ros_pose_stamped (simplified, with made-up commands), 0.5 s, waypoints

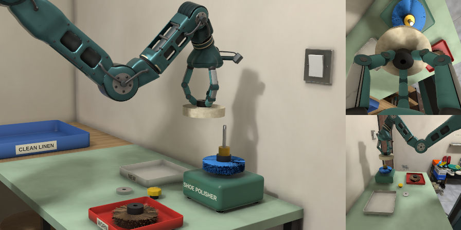R 566 175 286, -1 0 -100, -66 -75 0, 34, tips 0 -26 152, 22 13 152, -22 13 152. Base. Camera 305 -1165 479, 13 98 -17, 99 -13 1
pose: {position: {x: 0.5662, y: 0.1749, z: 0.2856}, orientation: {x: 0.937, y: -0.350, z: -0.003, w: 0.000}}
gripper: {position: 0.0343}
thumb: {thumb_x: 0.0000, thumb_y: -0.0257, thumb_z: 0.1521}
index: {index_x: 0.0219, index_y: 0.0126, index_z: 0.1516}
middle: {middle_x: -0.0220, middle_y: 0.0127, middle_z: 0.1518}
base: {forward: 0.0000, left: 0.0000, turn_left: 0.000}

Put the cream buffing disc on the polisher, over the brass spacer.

pose: {position: {x: 0.6200, y: 0.1453, z: 0.2692}, orientation: {x: 0.917, y: -0.399, z: 0.000, w: -0.001}}
gripper: {position: 0.0196}
thumb: {thumb_x: 0.0000, thumb_y: -0.0107, thumb_z: 0.1461}
index: {index_x: 0.0049, index_y: 0.0037, index_z: 0.1436}
middle: {middle_x: -0.0040, middle_y: 0.0017, middle_z: 0.1428}
